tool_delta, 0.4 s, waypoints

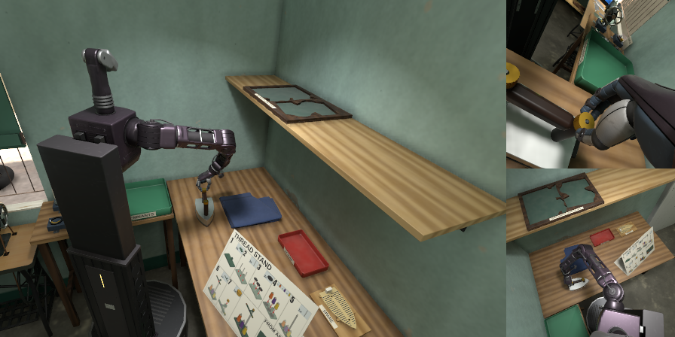R -197 910 1261, 0 100 1, -99 0 -10, 17, tips 12 24 105, 20 54 106, 5 55 105, -8 35 47, -18 35 43. Base. Camera 1048, 4 51 86, 100 -8 0

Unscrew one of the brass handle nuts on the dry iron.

R500500501499501399485t501514496i499490498m500493498r500500500l500499501 B500500500
